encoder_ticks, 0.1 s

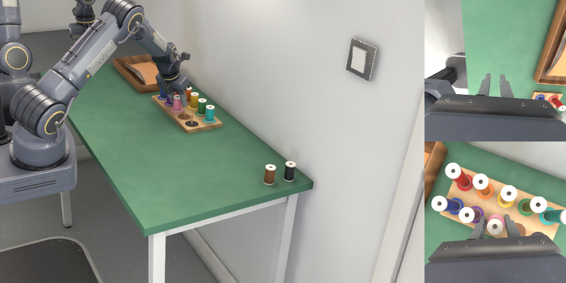R joints -28 60 -3 77 -29 31 20, 593 74 828, 36 18 -92, 46 -89 0, 40. L joints 13 5 -4 114 -22 58 -96, 351 349 932, 0 0 -100, 100 0 0, 20. Torso joints 457. Base. Camera -162 -1472 1617, 44 76 -48, 88 -48 6
1726,2727,2019,2924,1716,2403,2273,40,2200,2099,2005,3341,1795,2704,957,20,457,0,0,2048

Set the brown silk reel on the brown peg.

1723,2692,2033,2930,1717,2436,2270,40,2200,2100,2005,3341,1794,2703,958,20,458,0,0,2048
